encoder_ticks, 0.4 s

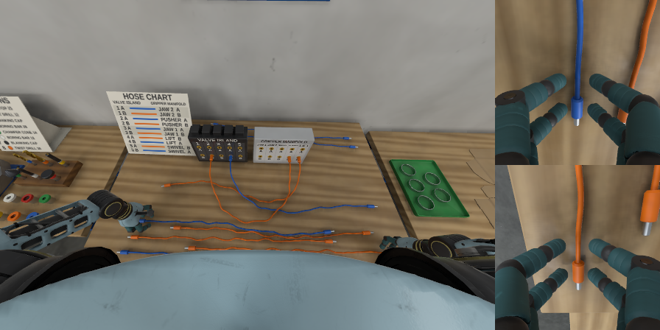R joints -5 98 -72 99 87 -13 7, 148 -535 875, 0 0 -100, 100 -2 0, 23, tips 19 -19 131, 19 19 131, -19 19 131, -19 -19 131. L joints -31 76 -17 107 58 -50 26, 266 421 875, 0 0 -100, -100 1 0, 23, tips 19 20 131, 19 -19 131, -19 -19 131, -19 19 131. Torso joints 891. Base. Head 0 60. Camera 118 0 1575, 51 0 -86, 0 -100 0
1988,3169,1231,3176,3034,1902,2131,23,19,-19,131,19,19,131,-19,19,131,-19,-19,131,1693,2917,1859,3263,2707,1482,2348,23,19,20,131,19,-19,131,-19,-19,131,-19,19,131,891,0,0,2048,2049,2725

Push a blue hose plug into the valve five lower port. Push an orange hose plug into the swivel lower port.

1987,3139,1235,3148,3025,1897,2139,23,19,-19,131,19,19,131,-19,18,131,-19,-19,131,1726,2871,1838,3234,2683,1468,2323,22,19,19,131,19,-19,131,-19,-19,131,-19,19,131,891,0,0,2048,2049,2725
